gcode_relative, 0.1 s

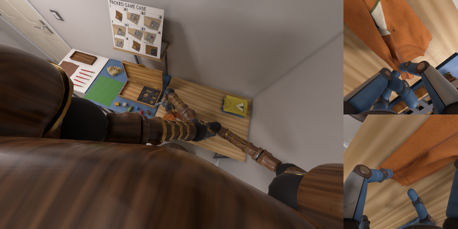R 420 -211 69, 14 -1 -99, 99 -1 14, 56, tips 0 -38 178, 146 0 157, 0 37 179, -145 0 159. L 505 176 97, -6 0 -100, -100 2 6, 2, tips 0 9 177, -26 0 114, 1 -13 179, -140 0 160. Base. Head 18 69. Camera 89 14 1128, 34 12 -93, 31 -95 0

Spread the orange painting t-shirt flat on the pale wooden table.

T1 G91 G1 X1.9 Y-3.1 Z4.6 A0.3 B1.2 C0.1 S56.0
T2 G91 G1 X0.0 Y0.0 Z0.0 A0.0 B0.0 C0.0 S0.0
